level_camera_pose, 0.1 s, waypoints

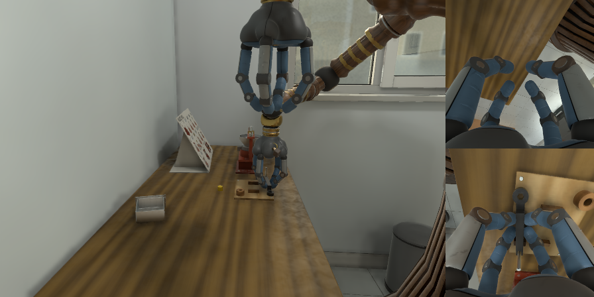R 170 385 1024, 0 100 0, -74 0 68, 20, tips 0 -20 178, 20 2 177, 2 20 177, -19 -2 178. L 99 53 585, 0 100 0, 42 0 91, 36, tips 0 28 179, 27 0 179, 0 -27 179, -27 0 179. Base. Camera 420, 0 24 97, 100 0 0
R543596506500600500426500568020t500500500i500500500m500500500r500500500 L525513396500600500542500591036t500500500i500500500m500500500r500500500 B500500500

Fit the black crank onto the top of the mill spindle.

R543589506500600500427500568006t500506497i489496494m498490495r511502494 L525513396500600500542500591035t500499500i500500501m500500501r500500501
